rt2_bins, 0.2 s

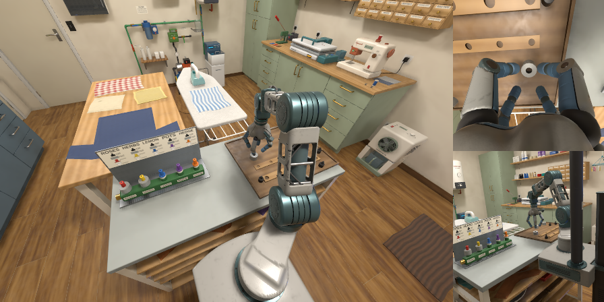R 524 -251 95, 0 1 -100, 73 68 0, 53, tips 0 -36 157, 36 0 158, 0 36 157, -36 0 158. Base. Head -23 46. Camera 14 131 704, 64 -27 -72, -39 -92 0

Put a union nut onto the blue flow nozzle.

0 128 128 128 128 128 134 170 128 128 128 128 128 128 128 128 128 128 128 128 128 128 128 128 128
